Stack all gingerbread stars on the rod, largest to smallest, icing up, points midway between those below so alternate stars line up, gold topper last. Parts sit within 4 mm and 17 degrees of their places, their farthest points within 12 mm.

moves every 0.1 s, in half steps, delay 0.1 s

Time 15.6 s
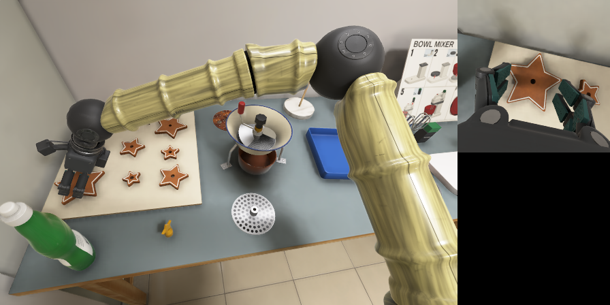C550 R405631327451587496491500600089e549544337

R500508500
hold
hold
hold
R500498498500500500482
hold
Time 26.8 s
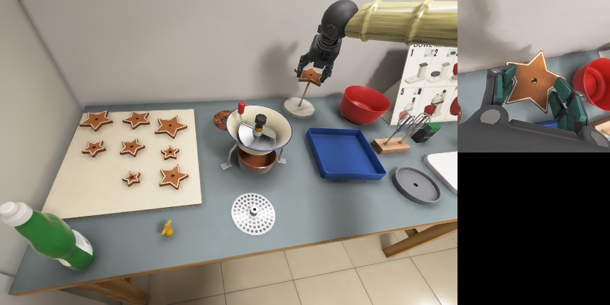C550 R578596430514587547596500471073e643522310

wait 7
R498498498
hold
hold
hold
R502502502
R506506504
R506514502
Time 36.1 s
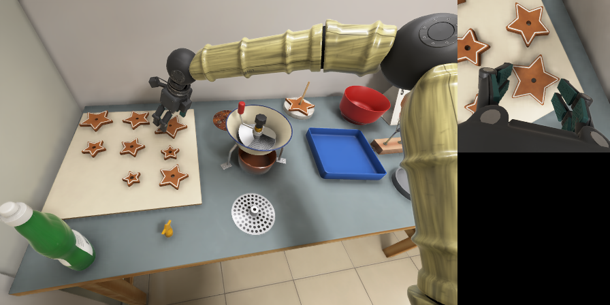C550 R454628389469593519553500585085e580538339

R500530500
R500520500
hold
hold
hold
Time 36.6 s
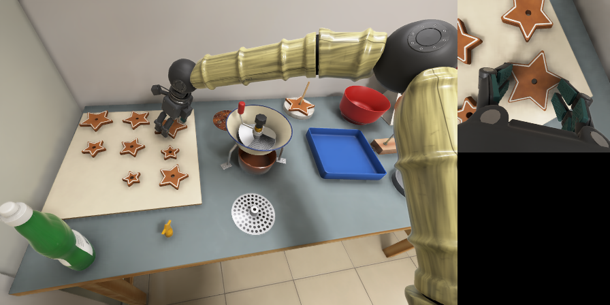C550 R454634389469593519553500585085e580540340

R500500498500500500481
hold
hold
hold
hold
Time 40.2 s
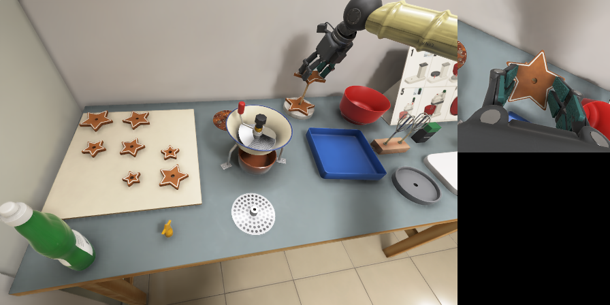C550 R580597431488593534594500533068e659543314

R500508498
hold
hold
hold
hold
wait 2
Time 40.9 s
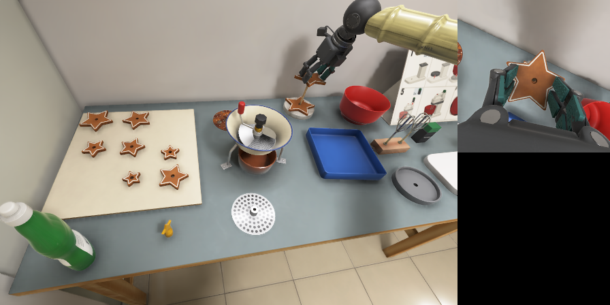C550 R581598431488593534595500533068e659543314

R500504500
R504510502
R504516502
R500516500
R498510498
hold
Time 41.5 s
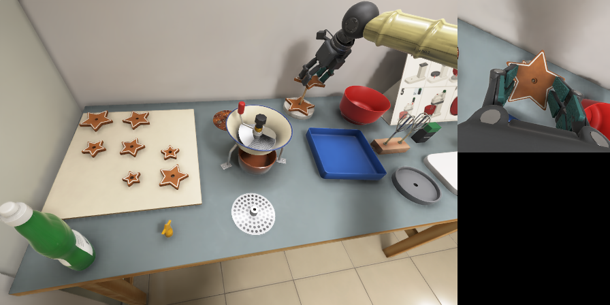C550 R581602432488593534595500533068e659544315

hold
hold
hold
R498510500
R498524498
R500544498
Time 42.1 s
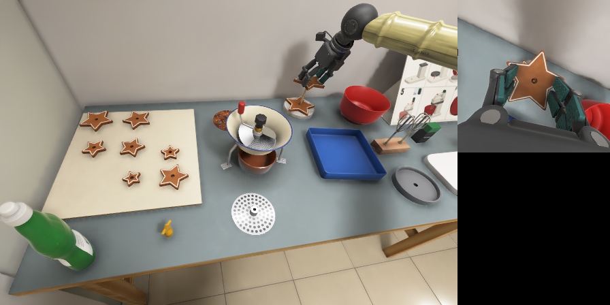C550 R581604431488593534595500533068e660545315

R500558500
R498568500502500500500
R498570498
R500560498
R500550498
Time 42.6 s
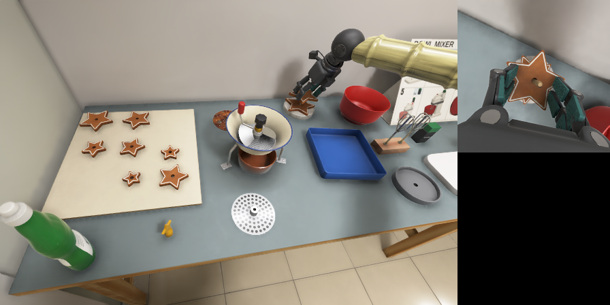C550 R581619432489593535595500532068e661550317

R498536498
R498520498500500500512
hold
hold
hold
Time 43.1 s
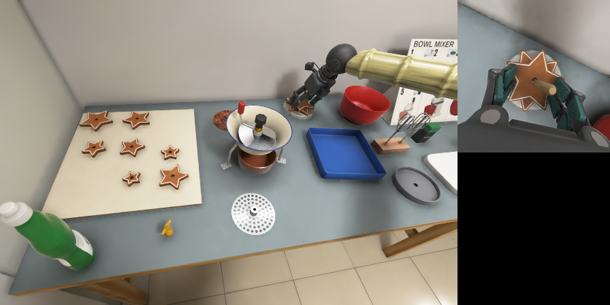C550 R581628431488593535595500533079e661553318

hold
hold
R498486500
R498468500
R498440498
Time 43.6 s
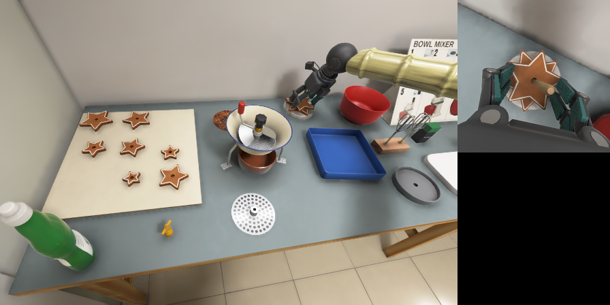C550 R581625432488593535595500533080e661552317

R498416498
R498398498
R496392498
R484396497500496500500
R466406493500494500500
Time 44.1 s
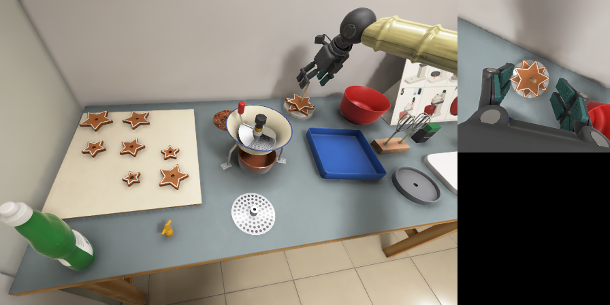C550 R581602431488593535594500533080e660546315

R437430487500492500500
R409456482500490500500
R395482479500490500500
R392500477500492500500
R394512477502492500500e442472519
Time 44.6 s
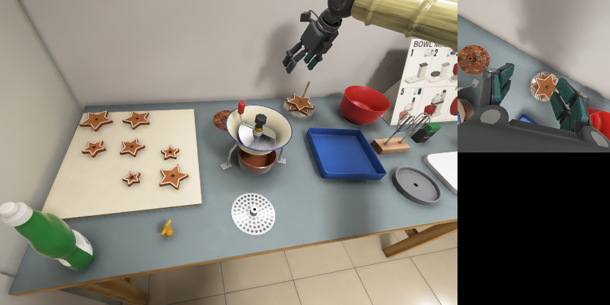C550 R560589427485593534591500541080e650536317

R392518477502490500500e442476519
R392518477500490502500e442482521
R392518477500490502500
R393520479500490500500
R394520477500490500500
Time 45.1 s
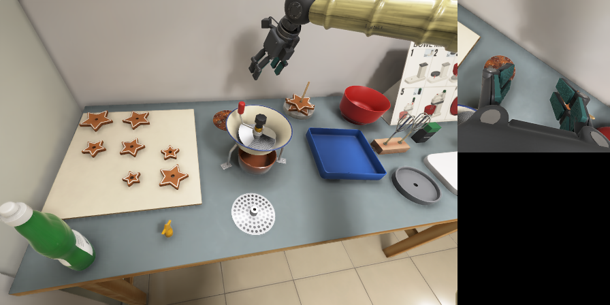C550 R528594420482593532587499549080e629529324

R394518477502490502500
R394518477502490502500
R394520477500490502500
R391520479500490502500
R394518477502490500500
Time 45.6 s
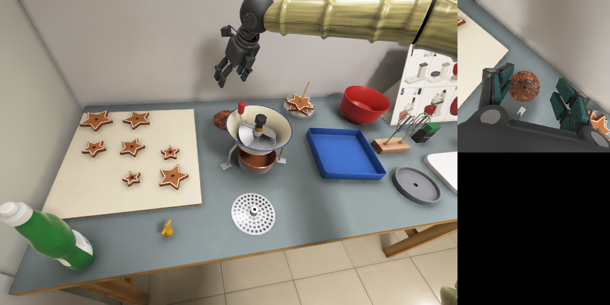C550 R501599414479593531583500556080e613528328

R394518477502490500500
R392518477502490502500
R393520479500492502500
R396520477500492502500
R394520477502490502500e415506507
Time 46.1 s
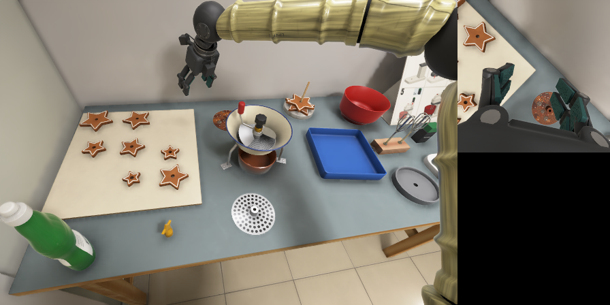C550 R472605408476593529578500563080e591528333

R394518477502490500500
R394518477502490500500
R393520479502490502500
R395520479500490502500
R394520477500490500500
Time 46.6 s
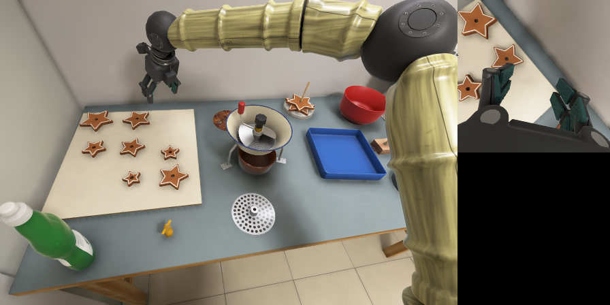C550 R440611401473592527571500571080e562534335

R392520477502490500500
R394520477502492502500
R396518477502492502500
R396518477502490502500e407536484
R394520477502490502500
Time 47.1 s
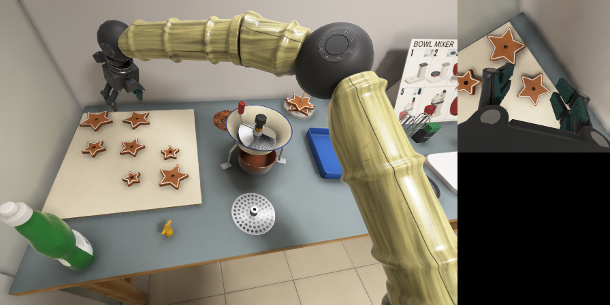C550 R414616396471592525565500576080e542542334

R401520480502492502500
R415522483502492502500
R435524487
R455526490
R474524496
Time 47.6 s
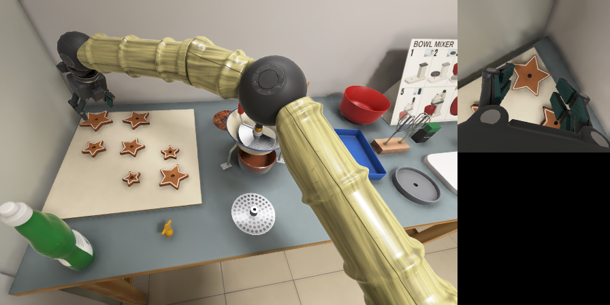C550 R390623390469592523560500580080e517556328

R490518499
R498508500
hold
hold
hold
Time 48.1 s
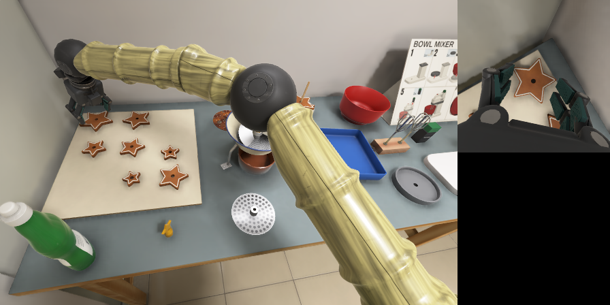C550 R388626390468592524560500580080e516558328

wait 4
R502500500
hold
hold
hold
R500506498
R500514500
R502526502
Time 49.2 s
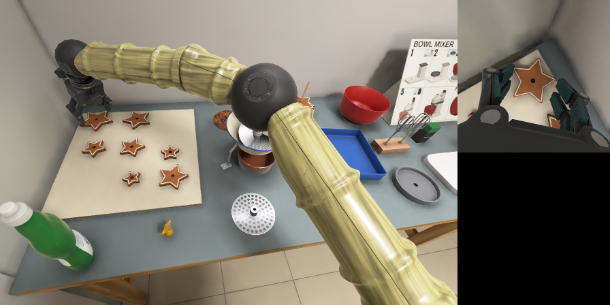C550 R389626390468592524560500580080e516558328

R502534502
R500530500500498500500
R500518500
R500506500
hold
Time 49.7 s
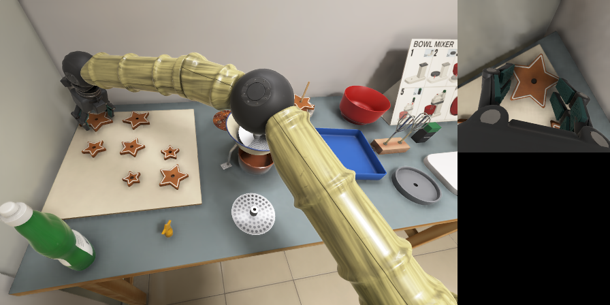C550 R389634391468592523559500581080e516561330

R500500498
hold
R500498500500500500482
hold
hold
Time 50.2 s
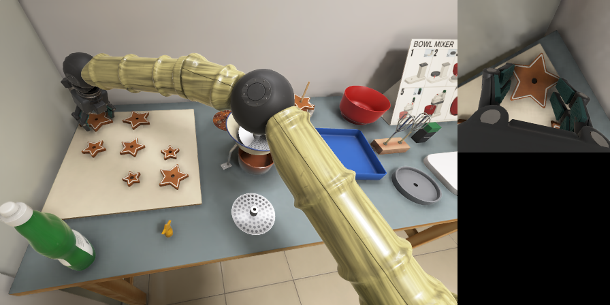C550 R389634391468592524559500581076e516561330

hold
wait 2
R500488500
R502474500500502500500
R516460503500506500500
R536454505500510500500
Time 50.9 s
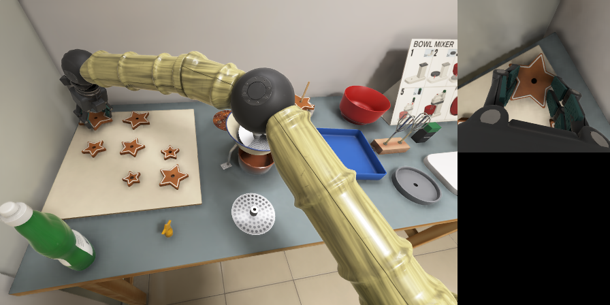C550 R389631391468592524560500580063e517560329

R565458513500514500500e554442507
R591466520500516500500e571434510
R603474521500518500500
R605480521498520498500
R605480521498520498500
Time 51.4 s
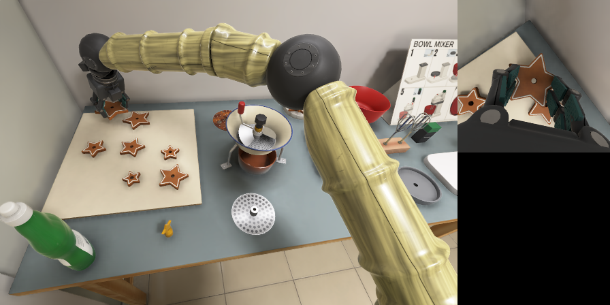C550 R408621395472592528570500571063e533545331

R605480521498520500500
R605480521500520500500
R606482523500520498500
R605480521498520498500e571460492
R605480521498520500500e571462490
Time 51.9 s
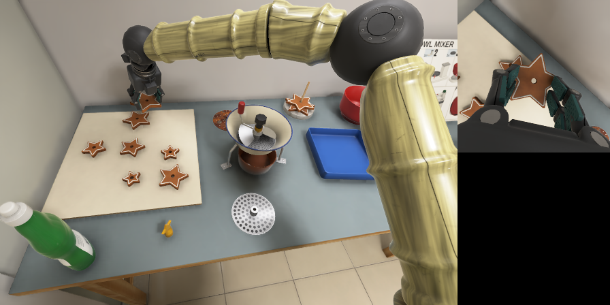C550 R437616401477592533582500557063e555532332

R605480521500520500500
R604480523500520498500
R604480523498520498500
R605480521498520498500
R605480521500520498500
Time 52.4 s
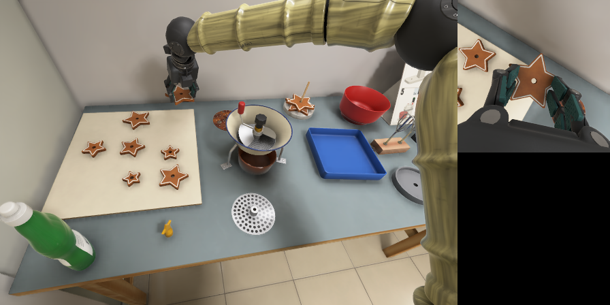C550 R465611407484592536591500540063e576524329

R605480521500520498500
R605480521500520500500e564480481
R605480521500520500500e562482481
R605480521498520498500e562486483
R603482521498520498500e560490483
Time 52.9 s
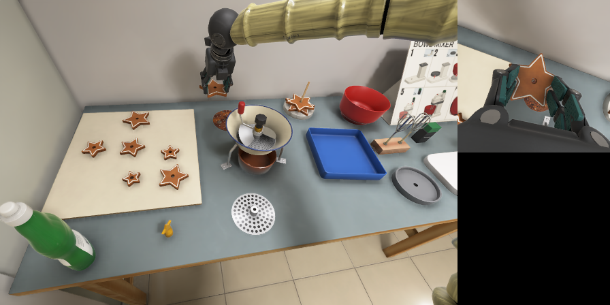C550 R495606413491592539597500522063e595518325

R603480521500520498500e560492481
R605480521500520498500e560494479
R605480521500520500500e556494479
R603480521500520500500
R603480521500520498500
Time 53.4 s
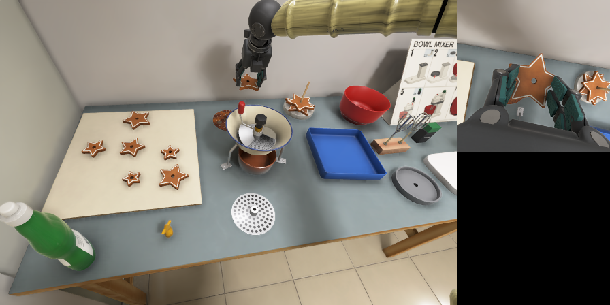C550 R523601419498592539600500504063e612516320

R605480521500520498500
R605480521500520498500
R603480519500520500500
R603480519500520500500
R603482521500520498500
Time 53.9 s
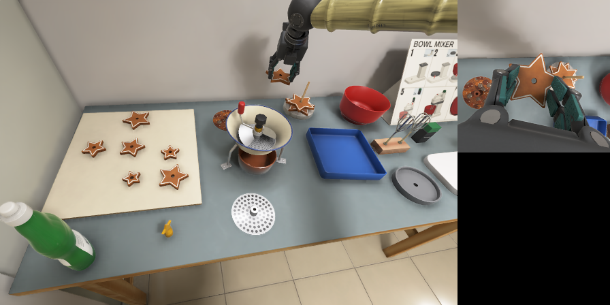C550 R552596425505592539599500485063e627517314

R595488520500518498500
R583498517500514498500
R563510511500510498500
R544520508
R522520504
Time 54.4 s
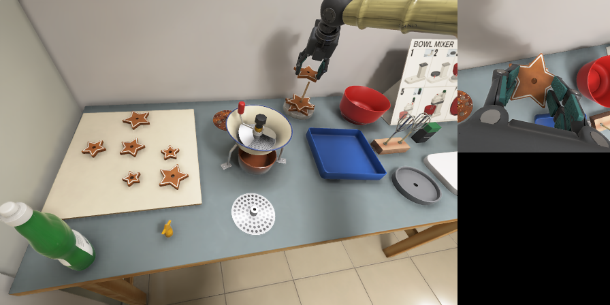C550 R577595431511592537596500471063e638521311

R508516501
R500508498
hold
R498498500
hold
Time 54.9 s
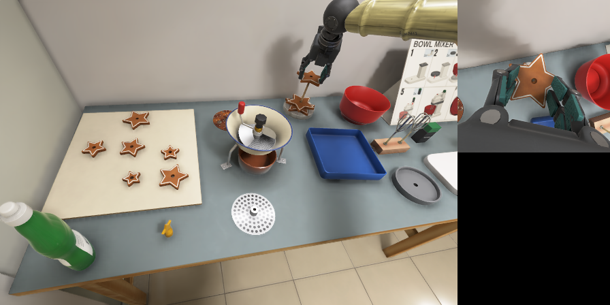C550 R580598431512592537596500471063e639522312

hold
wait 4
R496498498
hold
hold
hold
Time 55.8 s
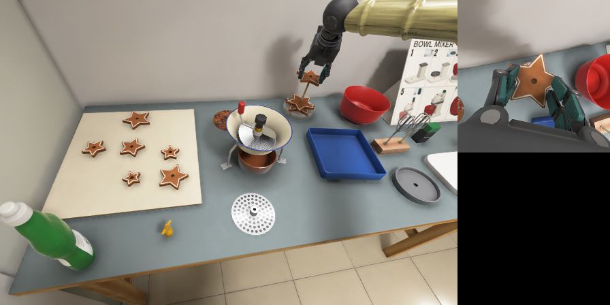C550 R579598431512592537596500471063e639521312

R502506500
R502512498
R500516498
R500516498
hold
R498502498
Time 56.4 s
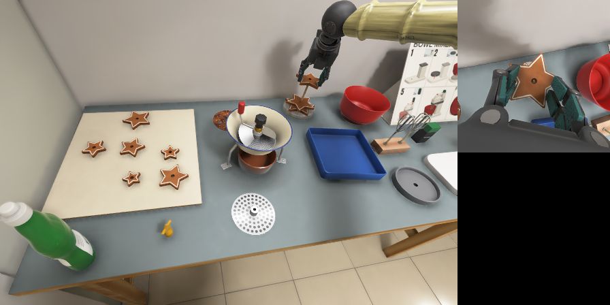C550 R580602431512592537596500471063e639523312

hold
hold
hold
R500508498
R498520498
R498538500e495506508
